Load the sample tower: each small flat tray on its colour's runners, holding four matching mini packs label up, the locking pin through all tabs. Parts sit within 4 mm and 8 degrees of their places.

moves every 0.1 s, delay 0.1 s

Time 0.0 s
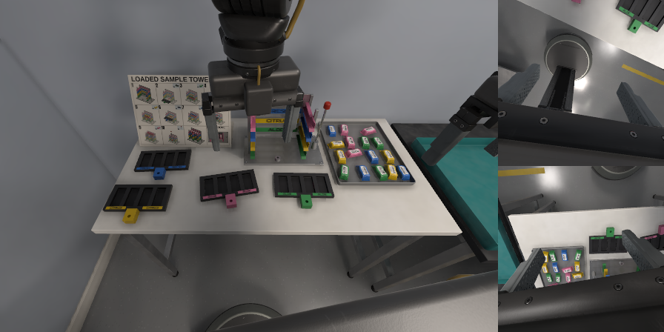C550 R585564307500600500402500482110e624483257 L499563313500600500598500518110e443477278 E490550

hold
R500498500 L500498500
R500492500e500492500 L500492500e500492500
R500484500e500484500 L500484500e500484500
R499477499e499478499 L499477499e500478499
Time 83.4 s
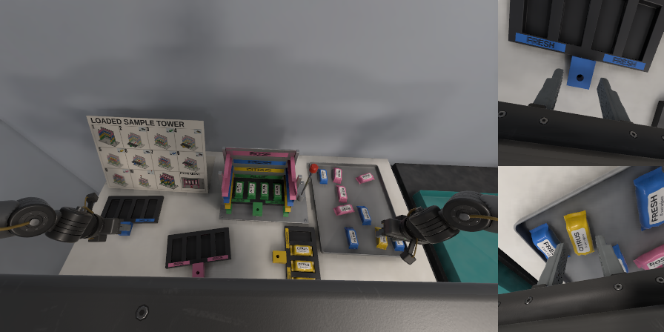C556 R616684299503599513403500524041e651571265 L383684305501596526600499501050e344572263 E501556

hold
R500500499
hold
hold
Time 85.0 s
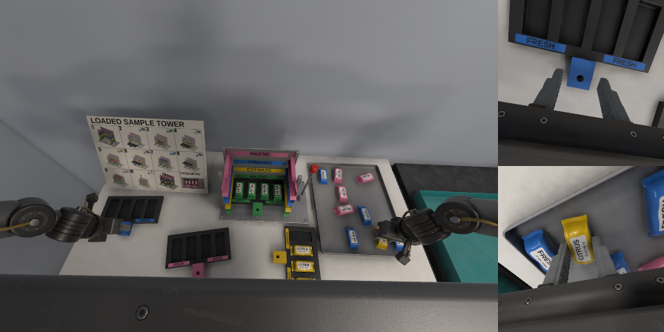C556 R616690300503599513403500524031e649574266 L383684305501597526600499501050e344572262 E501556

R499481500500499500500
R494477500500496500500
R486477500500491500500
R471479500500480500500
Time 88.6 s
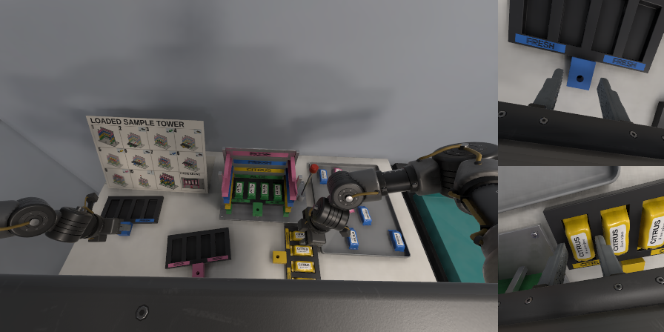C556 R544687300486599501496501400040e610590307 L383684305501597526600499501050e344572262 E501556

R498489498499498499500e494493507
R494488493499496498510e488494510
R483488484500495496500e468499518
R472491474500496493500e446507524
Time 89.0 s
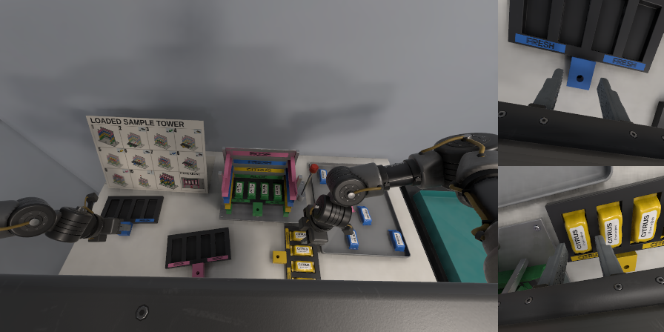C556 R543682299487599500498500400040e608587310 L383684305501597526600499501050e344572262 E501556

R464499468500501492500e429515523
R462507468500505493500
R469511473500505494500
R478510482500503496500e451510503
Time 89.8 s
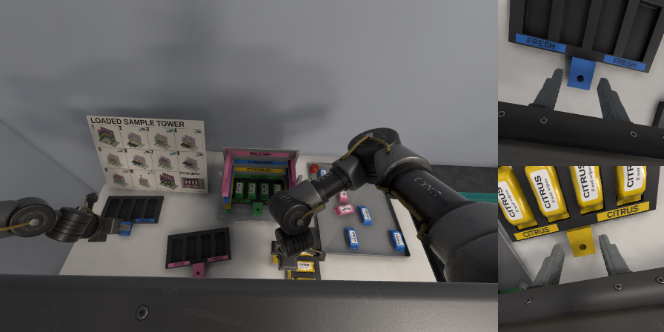C556 R525684283500600501495501400050e569594319 L383684305501597526600499501050e344572262 E501556

hold
R500509499500499500500
R500518499
R501521499499499500500
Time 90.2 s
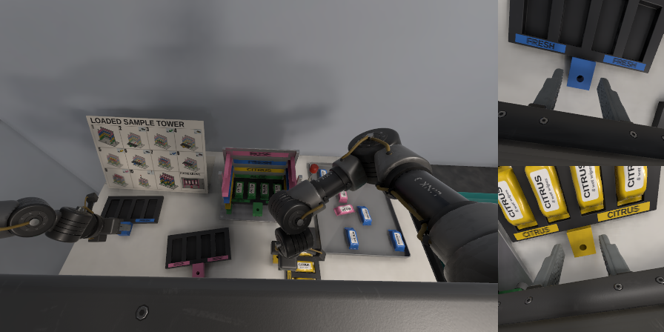C556 R525685283500600500495500400050e570595318 L383684305501597526600499501050e344572262 E501556

R501518500
R501512500
R500505500500500500470
hold
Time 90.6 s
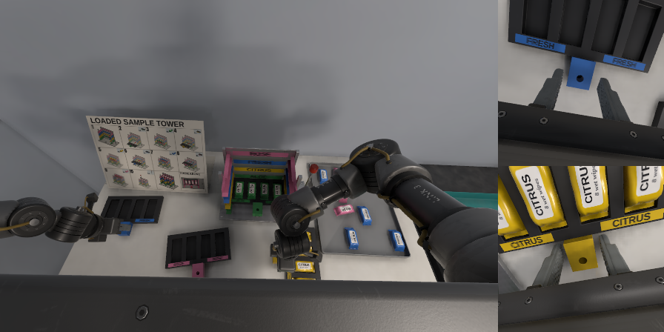C556 R525693282500600499496499400050e572600315 L383684305501597526600499501050e344572262 E501556

hold
hold
hold
hold
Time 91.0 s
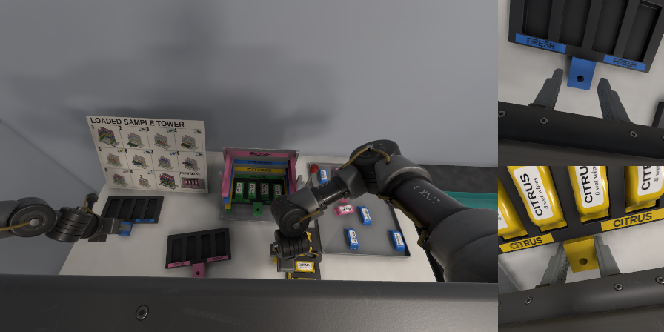C556 R525693282500600499496499400036e572600315 L383684305501597526600499501050e344572262 E501556

R500498500
R500489500
R500479500
R497474498500498500500
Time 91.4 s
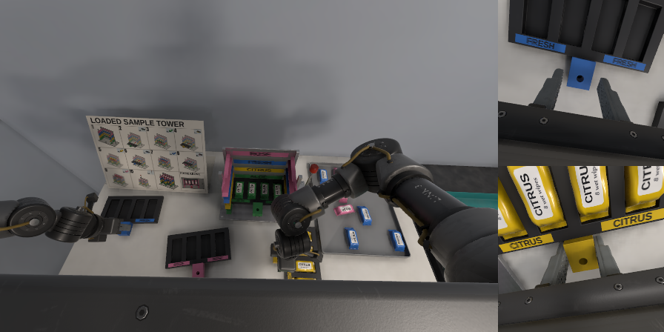C556 R525690282500600499496499400036e572599316 L383684305501597526600499501050e344572262 E501556

R492473495499495500500
R481476487496486502500e476485509
R471478480493476503500e467485508
R467478477493467502500e455477511
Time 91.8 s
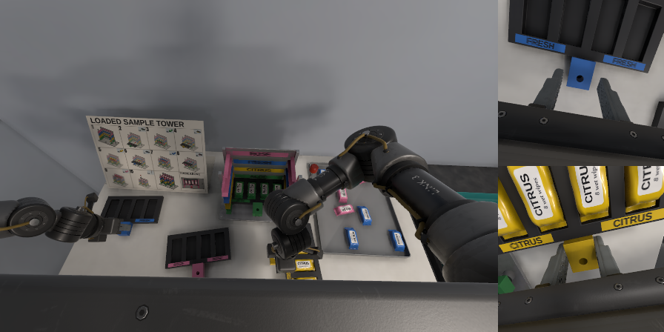C556 R519680279497600496510496401036e567593319 L383684305501597526600499501050e344572262 E501556

R471477480494462501500e452474509
R480477485497460501500e458476505
R487479490499459501500e465479503
R493484497502460501500e469482500
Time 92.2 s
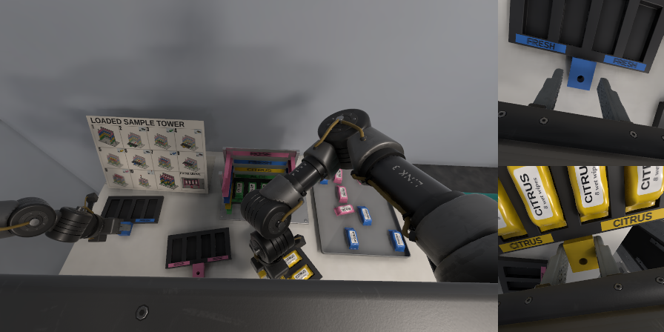C556 R509671271499599488560491421036e550585322 L384685305501597526600499501050e345572262 E501556

R494491502504460501500e472485499
R493498507505460501500
R490505511506462502500
R490508515506468503500
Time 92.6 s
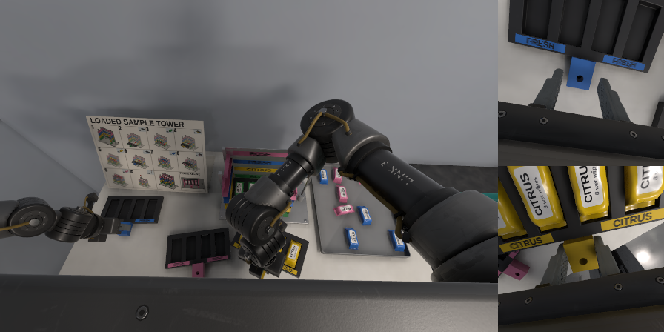C556 R506669272503600493594495466036e539579322 L383684305501597526600499501050e344571262 E501556

R493509518505475503500
R497506522504486502500
R501502523
R501499516
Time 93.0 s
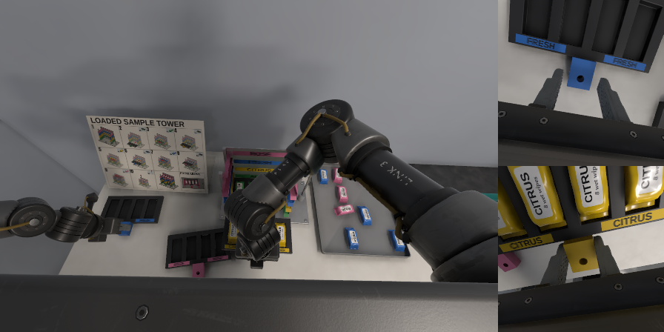C556 R503672280500600499600499496036e539579322 L383684305501597526600499501050e344572262 E501556

hold
hold
R500499500501499500500
hold
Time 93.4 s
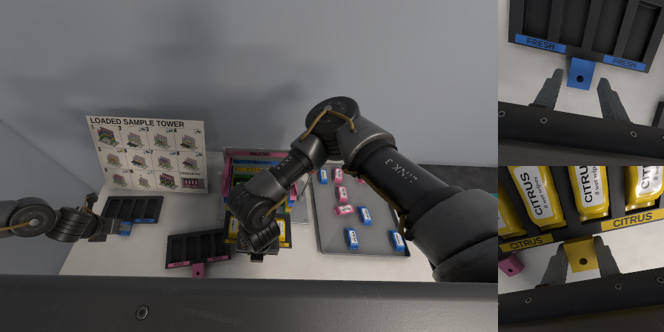C556 R503672283500600500600500495036e542578323 L383684305501597526600499501050e344572262 E501556

hold
hold
hold
R501499508
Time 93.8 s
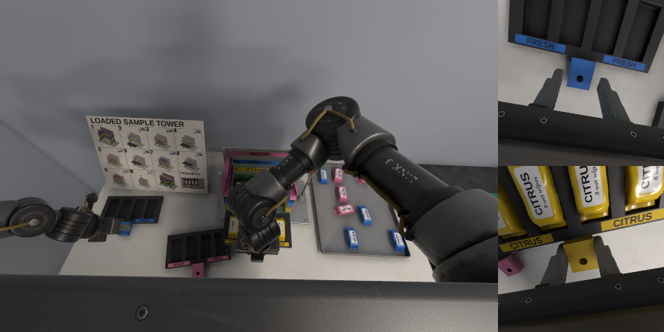C556 R503672283500600500600500496036e542578323 L383684305501597526600499501050e344571262 E501556

R501499517501501500500
R502499525
R502500529
R503500532e515490505
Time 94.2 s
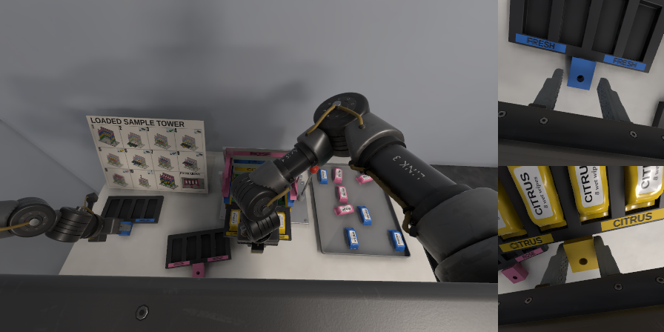C556 R504672290500600500600500495036e546577324 L383684305501597526600499501050e344572262 E501556

R503499534e514489505
R502499537e515489505
R502499539e513490504 L500501500
R502499542e511491503 L501507503500499501500
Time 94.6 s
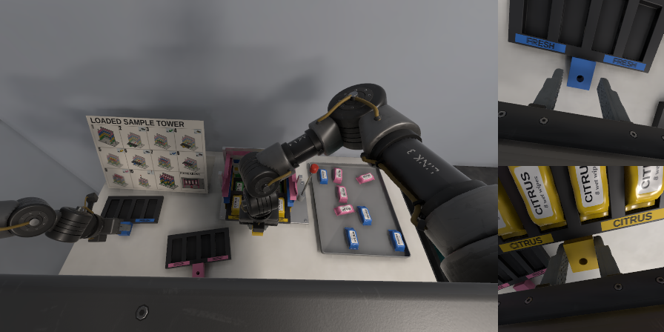C556 R505673305500600499600500496036e552573326 L383684305501597526600499501050e344572262 E501556

R503499540e508493502 L501515506
R502499533e505493502 L501518507499500501500
R502499524e502496501 L500517505
R501499517e501497501 L500510502
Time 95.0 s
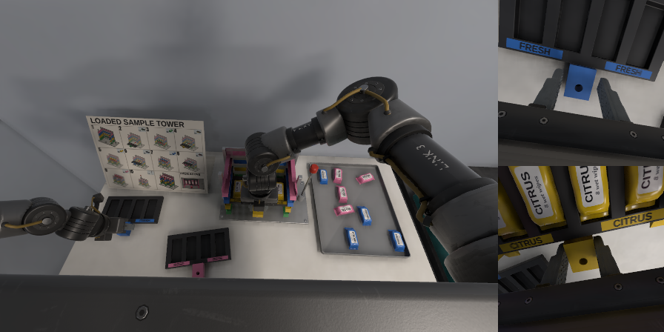C556 R505673320500600499600500496036e555570327 L384690307500597525600500502050e346575266 E501556

R501499513e501496501
R501499507
R501499503
hold
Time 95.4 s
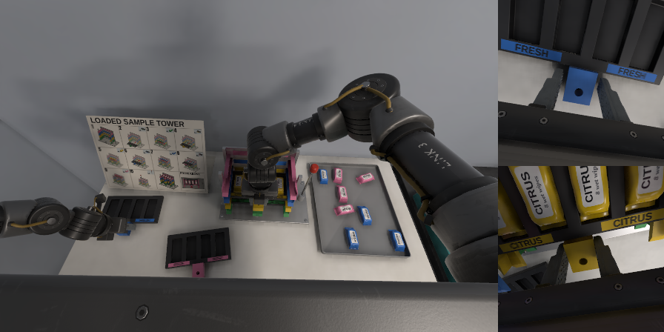C556 R506673324500600500600500496036e556569328 L384692307499597525600500502050e347577267 E501556

hold
R500500501500500500515 L500500500500500500470
hold
hold
L500500500
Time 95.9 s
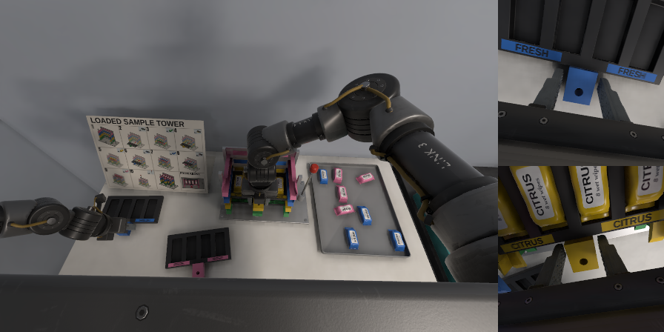C556 R506673325500600500600500496051e556569328 L384692307499597525600500502049e347577267 E501556

hold
hold
R500495499 L500494500
R500485499 L500485500
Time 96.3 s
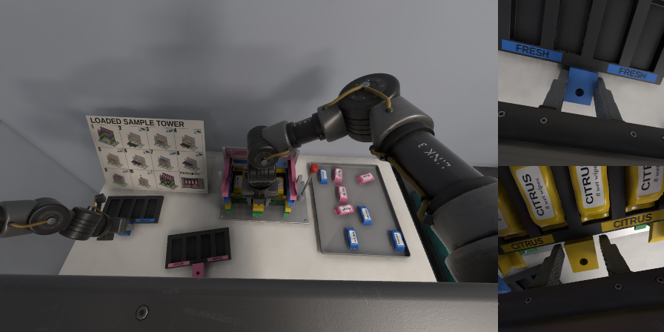C556 R506672324500600500600500496051e556569328 L384692307499597525600500502036e347577267 E501556

R501477497501503500500 L504477499501502500500
R503474491501507501500 L510475495501505500500
R507475480501515501491 L523479487501514500500
R512475470502527502500 L540486478501524500500
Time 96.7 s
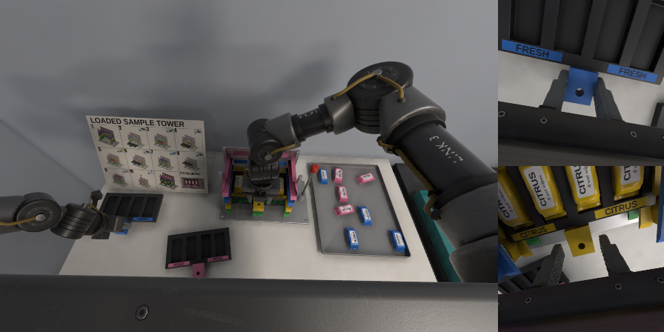C556 R506663322499600501599501489051e558564329 L386683306501597525600500496036e346572264 E501556

R519479464502536501500 L552490470501532500500e504505505
R525484465502540501500e511494500 L560490467500536500500
R530491470502541500500e505486501 L562490468500538500500
R535497476501541499500e509489501 L563492470500537500500
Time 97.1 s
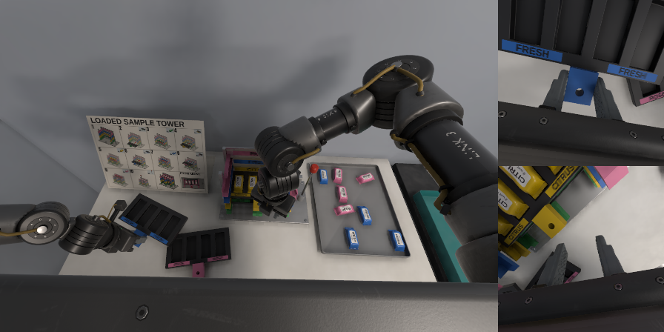C556 R514656308499600505582504442042e564561329 L408679294512597522588501452036e346574267 E501556

R538501480500541499500e515497499 L564493472500537500500
R540505484500541499500 L565494476499536500500
R543510487500541499500 L567495480499535500500
R546513489499541499500 L568496483499535501500
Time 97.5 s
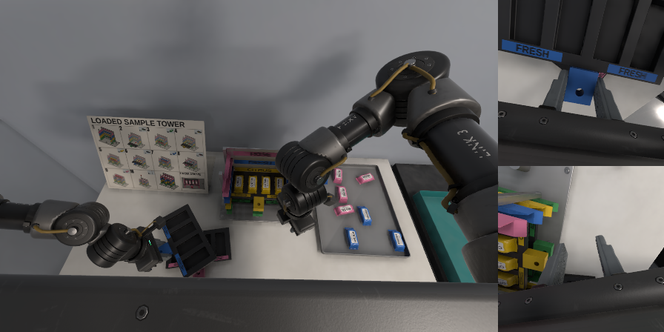C556 R530657301503600506536504407042e570559329 L435677283521597513551500414036e357584281 E501556

R547515491499541500500 L568497487500534502500
R547517493499541500500 L568499492500532503500e602512569
R548518493499541500500 L568501494500530503500e607505555
R548518494499541500500 L567502497500527503500e601502537
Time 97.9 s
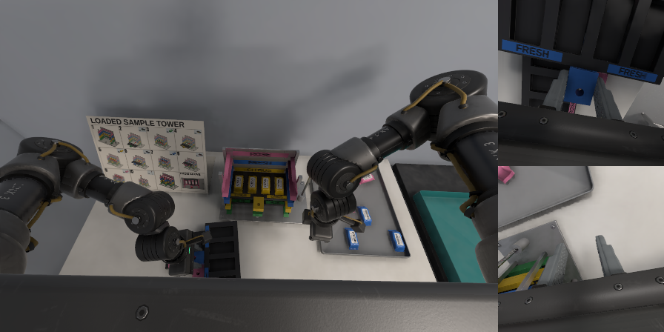C556 R549663297506600502477503403042e589565325 L462677278521598502505501400036e390593309 E501556

R546518494499541500500 L566504499500522502500e587502520
R544518496500541500500 L567506500500516500500e575504508
R543519497500540501500 L566509501500509498500e563506499
R542520499501540502500 L566512503
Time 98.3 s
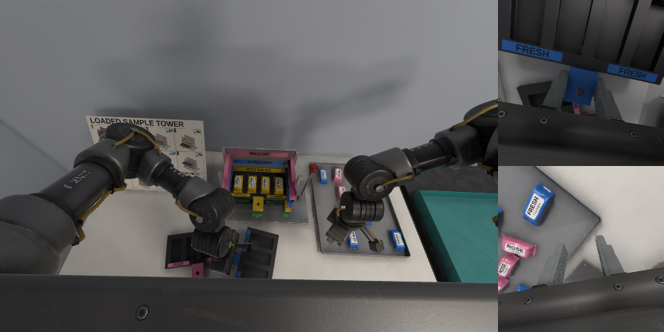C556 R568671296505600497427502432042e612569314 L489679279518598496476500403036e428593321 E501556

R540522502501540502500 L565514505499495497500
R538523505502540502500 L564516506499488495500
R533522507503535501500 L555516507499485495500
R523518507503527501500 L541513506499486495500e520513486
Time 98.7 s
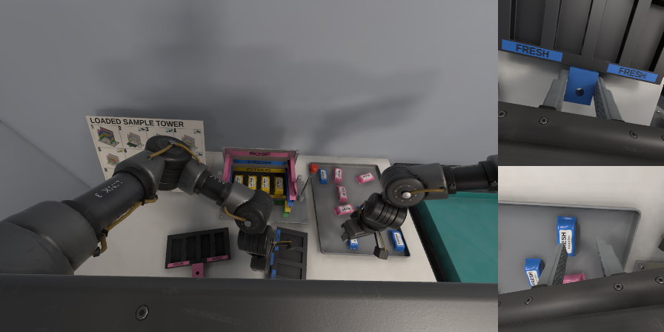C556 R584680297501600498401500483042e631572297 L516686281522598496484500401036e449599316 E501556

R513512506502517501500 L524508505499490496500e511507492
R505505503501508500500 L509504503
L501501501500498499500
hold
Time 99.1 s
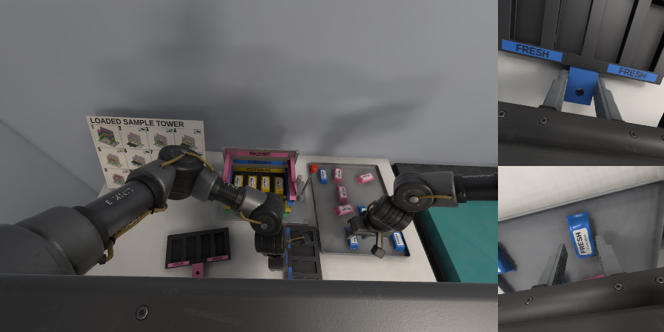C556 R590684299500600500400500504042e637574290 L525689282525597498495499400036e456602312 E501556

R499499500 L499499500
L499499500500500499500
hold
R499503500 L500502500
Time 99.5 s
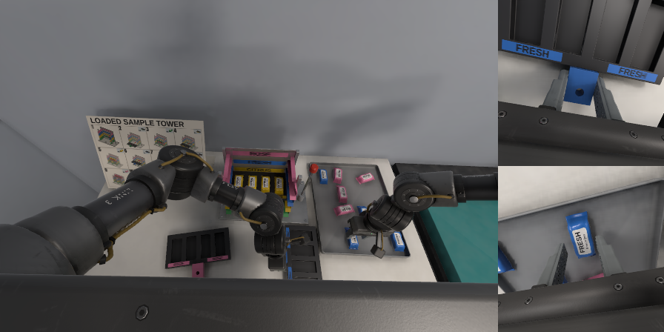C556 R590684299500600500400500504042e636574290 L525689283525597498496499400036e455603312 E501556

R498508501500499500500 L500507499501500498500
R498512501 L499508498
R498513501 L499505499
R499510500
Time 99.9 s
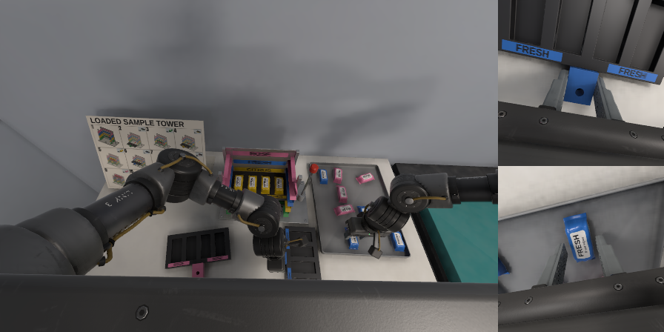C556 R589688299500600500400500503042e636576290 L525692282526596499496500400036e454604311 E501556

hold
R500501500500500500484 L500500500500500500514
R500500500
hold
